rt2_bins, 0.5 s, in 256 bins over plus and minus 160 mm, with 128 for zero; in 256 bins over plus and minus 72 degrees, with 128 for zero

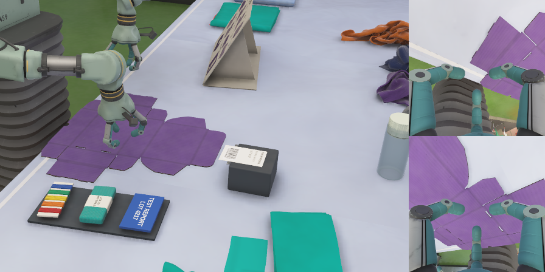R 614 -201 877, -1 23 -97, -86 -49 -11, 46, tips 0 -31 133, 27 16 133, -27 15 133. L 411 166 897, 0 -15 -99, 94 -34 5, 46, tips 0 31 133, 27 -15 133, -26 -15 133. Base. Camera 1306 -1314 1656, -32 80 -51, 92 39 3

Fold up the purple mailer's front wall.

0 126 123 128 129 128 128 172 128 128 128 128 128 128 128 128 128 126 122 130 129 128 128 173 128 128 128 128 128 128 128 128 128 104 49 141
